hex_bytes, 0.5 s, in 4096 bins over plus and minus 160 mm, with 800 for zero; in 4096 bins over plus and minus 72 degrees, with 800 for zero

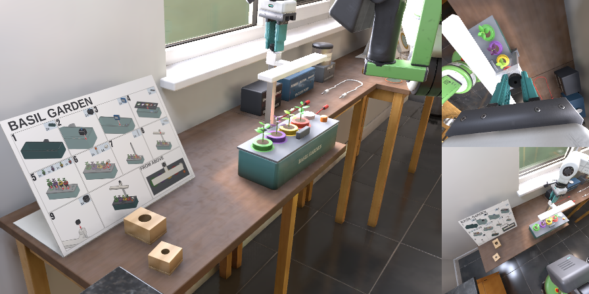R 155 272 1199, 0 100 0, -59 0 80, 26. Base. Camera 604, 1 44 90, 100 -2 0

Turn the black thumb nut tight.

7F77FB7FA809804909976800800800
